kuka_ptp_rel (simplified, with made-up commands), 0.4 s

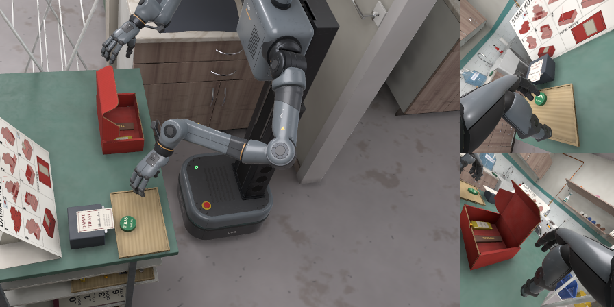R joints 28 74 -57 119 23 -22 48, 562 -165 175, 26 17 -95, 78 54 31, 84, tips 17 -3 124, 28 96 125, 6 97 125, -17 97 121. L joints 13 66 -37 112 20 -75 79, 545 381 127, -4 10 -99, -84 -54 -2, 70, tips 17 -4 124, 27 -90 125, 6 -90 125, -16 -90 121. Torso joints 800. Base. Camera 783 1263 1580, -31 -52 -79, -95 25 20

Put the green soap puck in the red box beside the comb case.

R: PTP_REL {A1 -0.06, A2 -0.02, A3 0.03, A4 0.01, A5 -0.07, A6 -0.01, A7 0.02}
R: GRIP(83.7)
L: PTP_REL {A1 8.98, A2 -10.25, A3 0.56, A4 -18.99, A5 -0.08, A6 -11.96, A7 14.52}
L: GRIP(70.2)
